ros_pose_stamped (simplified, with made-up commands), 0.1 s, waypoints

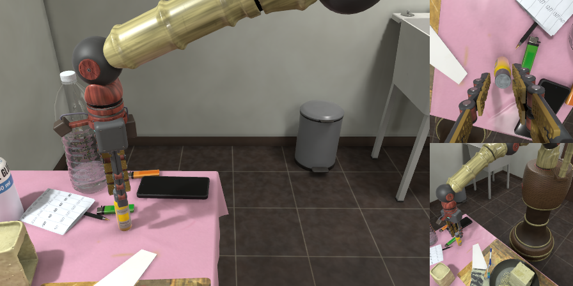R 661 549 102, 1 0 -100, 92 -40 1, 34. Camera 74 832 595, 62 -58 -52, -69 -72 -1
pose: {position: {x: 0.6611, y: 0.5486, z: 0.1024}, orientation: {x: 0.838, y: 0.546, z: 0.005, w: 0.001}}
gripper: {position: 0.0344}

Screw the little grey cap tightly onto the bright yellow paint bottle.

pose: {position: {x: 0.6609, y: 0.5487, z: 0.1029}, orientation: {x: 0.838, y: 0.545, z: 0.003, w: 0.001}}
gripper: {position: 0.0362}
